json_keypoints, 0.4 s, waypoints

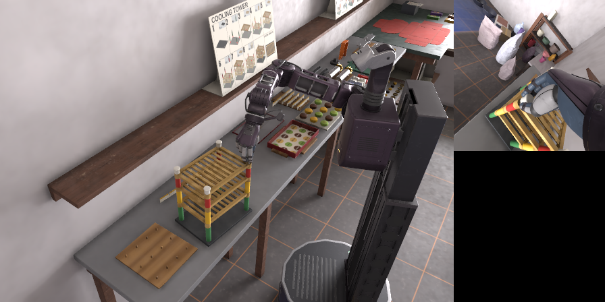R 428 178 262, 0 0 -100, 25 97 0, 10, tips 12 26 104, 20 47 105, 5 50 105, -9 36 47, -18 35 43. Base. Camera 304 1209 1090, 15 -78 -61, -98 -20 1
{"arm": {"points": [427.3, 177.5, 382.1, 424.0, 163.4, 262.1, 431.4, 192.0, 262.1], "thumb": [12.3, 26.3, 104.4], "index": [20.4, 47.1, 105.1], "middle": [4.9, 49.7, 105.2], "ring": [-9.0, 35.9, 46.8], "little": [-18.5, 35.4, 42.8]}, "base": [0.0, 0.0, 0.000]}

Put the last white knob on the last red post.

{"arm": {"points": [427.3, 177.1, 370.9, 425.2, 167.5, 250.9, 430.2, 186.9, 250.9], "thumb": [13.3, 38.3, 101.4], "index": [18.4, 43.2, 104.1], "middle": [4.6, 40.8, 101.2], "ring": [-9.1, 36.1, 46.4], "little": [-18.2, 35.3, 42.9]}, "base": [0.0, -0.1, 0.000]}
